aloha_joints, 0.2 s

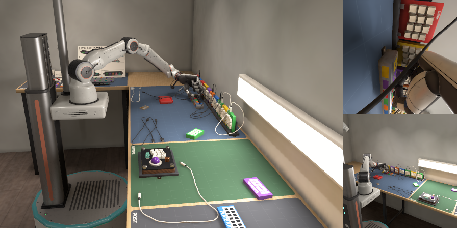R joints -37 66 61 124 -82 -102, 778 216 44, 12 -86 -49, 99 10 7, 0, tips 23 51 156, 27 75 156, 10 64 89, -14 61 79, -31 59 72. Torso joints 498. Base. Camera 353 -1754 659, 12 93 -35, 99 -12 1
[-0.640, 1.147, 1.067, 2.164, -1.425, -1.781, 0.00, 0.023, 0.051, 0.156, 0.027, 0.075, 0.156, 0.010, 0.064, 0.089, -0.014, 0.061, 0.079, -0.031, 0.059, 0.072, 0.498, 0.000, 0.000, 0.000]

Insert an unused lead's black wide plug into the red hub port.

[-0.638, 1.160, 1.034, 2.199, -1.447, -1.815, 0.00, 0.029, 0.084, 0.135, 0.033, 0.048, 0.137, 0.010, 0.064, 0.090, -0.015, 0.062, 0.079, -0.030, 0.059, 0.072, 0.498, 0.000, 0.000, 0.000]
